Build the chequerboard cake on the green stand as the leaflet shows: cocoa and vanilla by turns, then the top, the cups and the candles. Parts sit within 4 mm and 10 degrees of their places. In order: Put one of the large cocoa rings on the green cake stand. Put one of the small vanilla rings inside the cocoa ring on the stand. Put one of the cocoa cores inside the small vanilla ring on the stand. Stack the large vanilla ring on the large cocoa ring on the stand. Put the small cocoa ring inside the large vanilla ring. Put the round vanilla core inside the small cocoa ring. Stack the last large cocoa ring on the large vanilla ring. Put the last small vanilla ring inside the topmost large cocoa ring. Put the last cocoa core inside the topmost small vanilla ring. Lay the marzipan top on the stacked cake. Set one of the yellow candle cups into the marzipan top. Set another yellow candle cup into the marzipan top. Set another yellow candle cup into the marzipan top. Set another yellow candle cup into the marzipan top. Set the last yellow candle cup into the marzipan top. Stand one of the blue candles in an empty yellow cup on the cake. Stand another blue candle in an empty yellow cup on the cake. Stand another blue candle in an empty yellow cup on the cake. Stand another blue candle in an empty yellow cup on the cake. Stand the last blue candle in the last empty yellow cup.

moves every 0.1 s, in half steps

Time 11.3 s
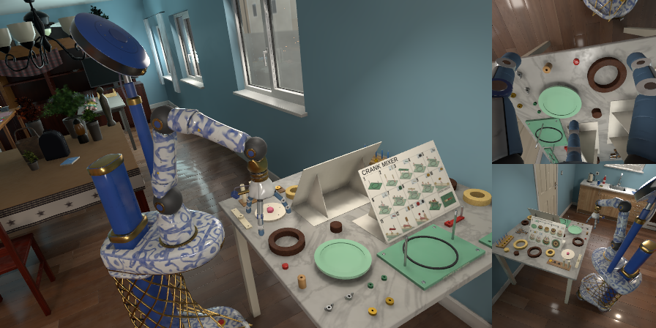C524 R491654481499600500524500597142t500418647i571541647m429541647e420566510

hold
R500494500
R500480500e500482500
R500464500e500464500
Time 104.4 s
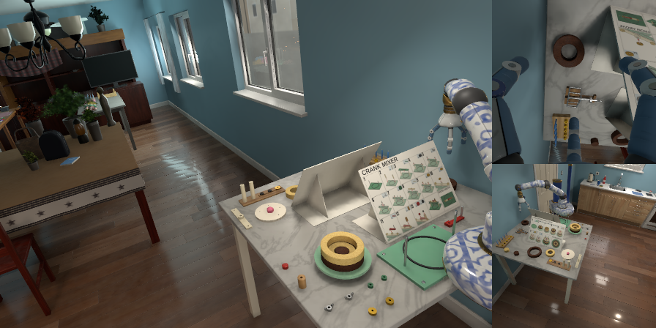C524 R697664584500600499400500491128t500428646i562536647m437536647e667591510

R509608518502508500500
R505610514502508500500
R502604508502506500500
R500596504502504498500
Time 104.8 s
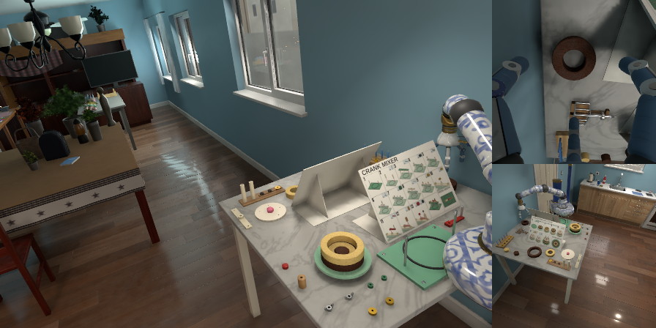C524 R699687587499600499400499495128t500428646i562536647m437536647e670602515

R498576502502504498500
R498552500502504500500
R500526500
hold
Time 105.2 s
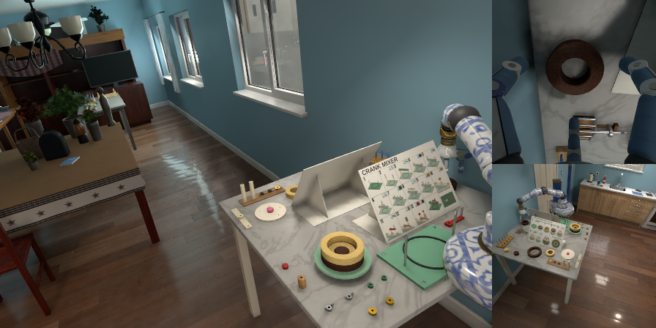C524 R699699587500600500400500498128t500428646i562536647m437536647e670607518

hold
hold
hold
R500514494t500503500i498499500m502498500
R499532488t500509500i493496500m507496500e490508505
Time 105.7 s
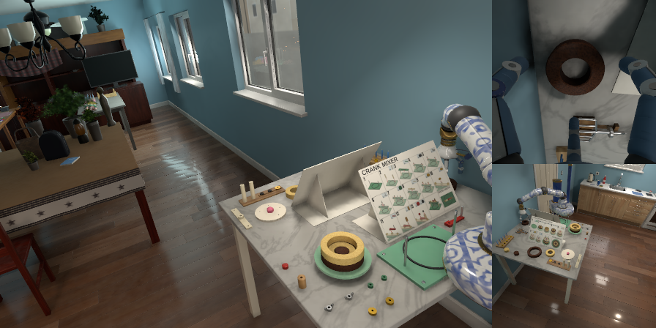C524 R699701587500600500400500498128t500429646i562536647m438536647e670607518

R500544492t500512500i490494500m510494500
R500546498t500510500i490494500m511494500
R500532500t500506500i490494500m511494500
R500514500t500504500i490494500m511494500
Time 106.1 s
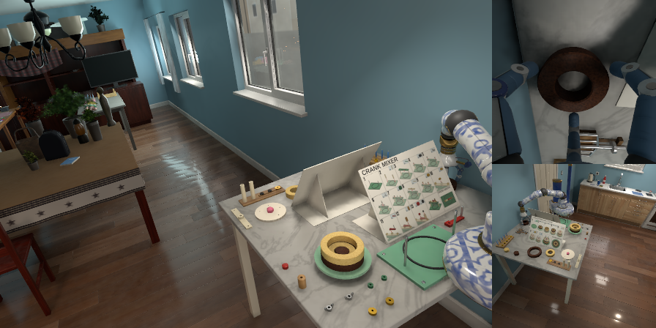C524 R699709586500600500400500498102t500441646i550529647m450529647e669612519

R500504498t500504500i496498500m504497500
Rt500506500i501500500m499500500
R500500500t500498500i496498500m504498500
Rt500500501i491495500m510495500
Rt500504501i486492499m515492499
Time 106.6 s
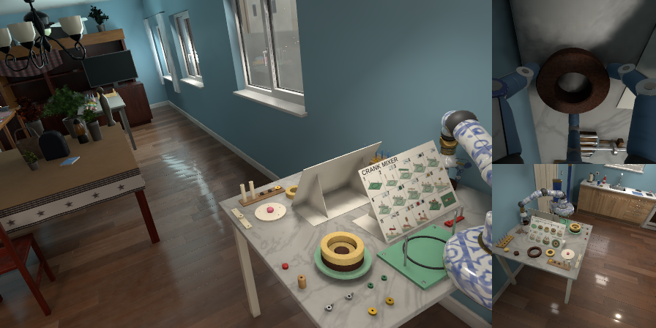C524 R699710586500600500400500498096t500441647i547527647m453527647e669612519

Rt500506500i488493499m513493499
R500498500i488495499m512495499
R500482500t500506500
R500458500
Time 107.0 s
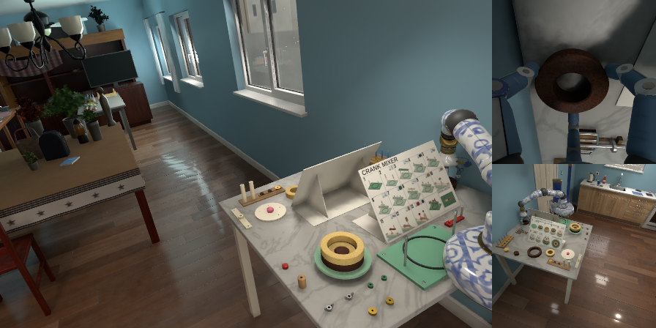C524 R699707586500600500400500498092t500442647i546526647m455525646e669611519

R500432498
R500410498
R500398496
R500390492
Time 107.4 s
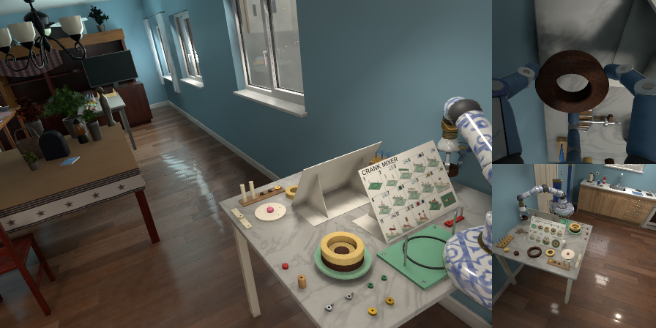C524 R699687585500600501400500498091t500443647i545525647m455525646e668601515

R497388490i490495499
R497390486m510496499e491456474
R499390480
R497394472
